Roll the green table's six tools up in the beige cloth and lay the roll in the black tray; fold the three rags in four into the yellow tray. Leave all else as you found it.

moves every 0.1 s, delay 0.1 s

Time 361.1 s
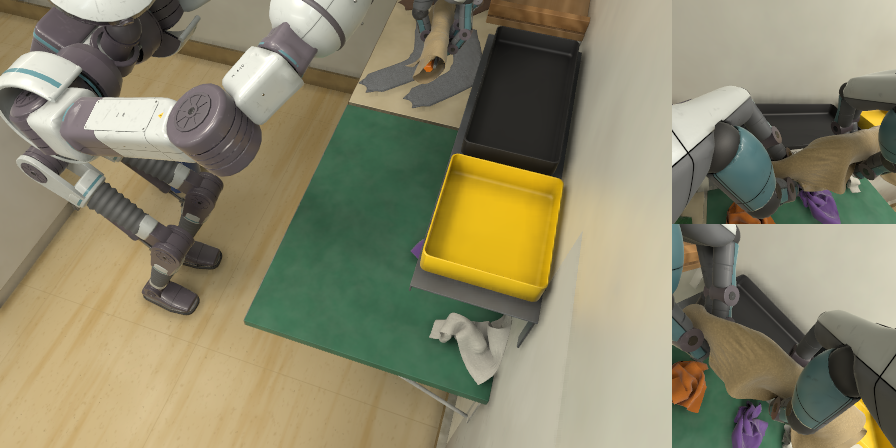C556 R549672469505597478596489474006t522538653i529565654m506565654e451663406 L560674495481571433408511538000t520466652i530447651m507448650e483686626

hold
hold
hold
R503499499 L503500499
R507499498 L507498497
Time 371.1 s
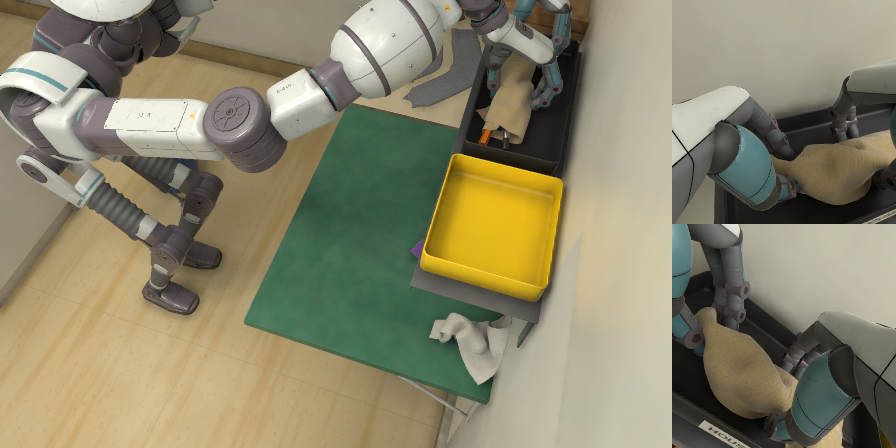C556 R586689454505600492596493472055t521520653i530596655m505596655e461675418 L599689481486585450408507538022t521463653i530421654m506421655e500682589

Rt500499500i500501500m500501500 Lt500501500i500499500m500499500
Rt500498500i500502500m500502500 Lt500504500i500496500m500496500
hold
hold
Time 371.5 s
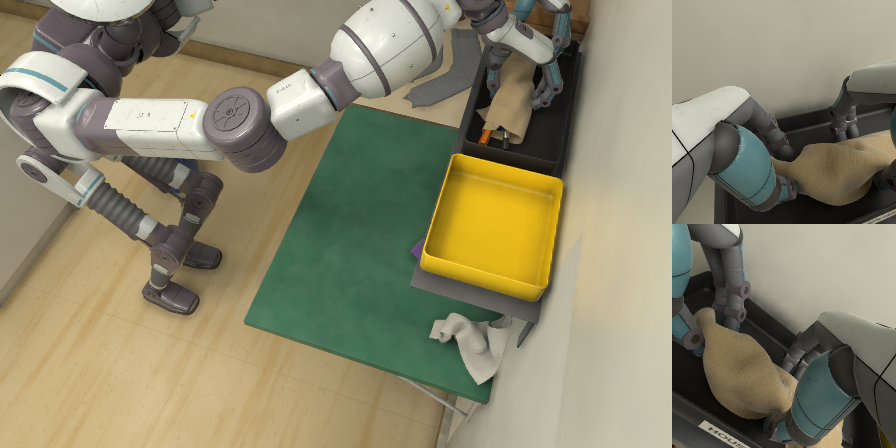C556 R586689454505600492596493472058t521519653i530597655m505597655e461675418 L599689481486585450408507538026t521465653i530419654m506419655e500682589

hold
hold
Lt500501500i500499500m500499500
hold
Lm500499500
Lt501502500i500498500m500498500
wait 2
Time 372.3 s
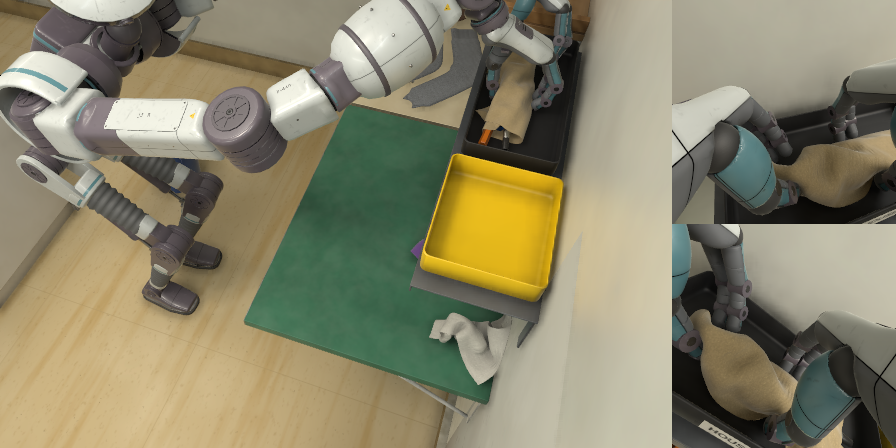C556 R586689454505600492596493472059t521518653i530598655m505598655e461675418 L599689481486585450408507538034t521469653i530415654m506415655e500682589

Lt500501500i500499500m500499500
Lt500502500i500499500m500498500
Li500499500
Lt500503500i500498500m500498500
Lt500502500
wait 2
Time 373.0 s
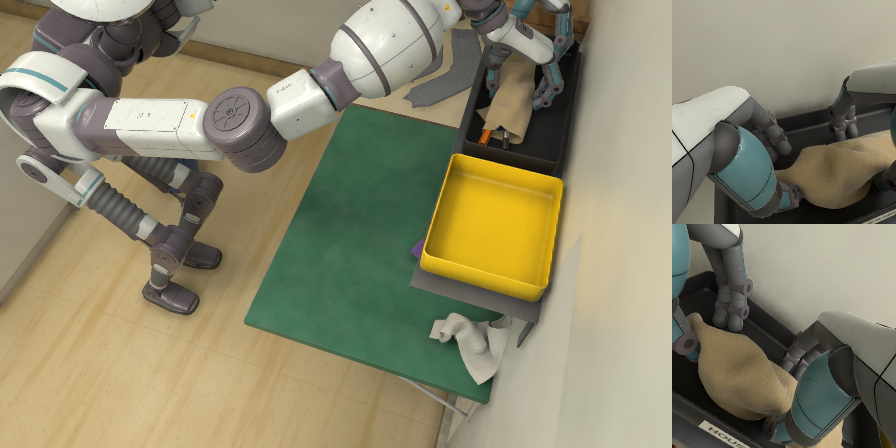C556 R586689454505600492596493472059t521518653i530598655m505598655e461675418 L599689481486585450408507538040t521472653i530412655m506412655e500682589

hold
hold
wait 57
R500499500t500498500i500502500m500502500 Lt500497500i500502500m500503500
R500498500t500499500i500501500m500501500 Lt500495500i500505500m500506500
